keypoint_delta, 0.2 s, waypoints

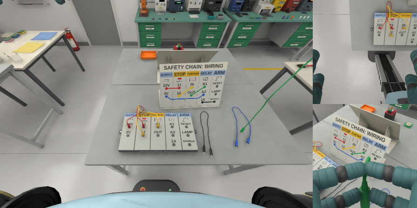R 504 169 317, -50 55 67, 80 1 60, 0, tips 19 -5 108, 19 7 109, -19 11 108, -19 -12 109. L -271 56 342, 0 100 0, 100 0 0, 112, tips 19 66 131, 19 -66 131, -19 -66 131, -19 66 131. Base. Head 0 53. Camera 1524, 0 80 60, 100 0 0

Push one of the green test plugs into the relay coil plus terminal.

R499499498497500498504500504t500506495i500490492m500490493r500510494 L499499498501501501501501501
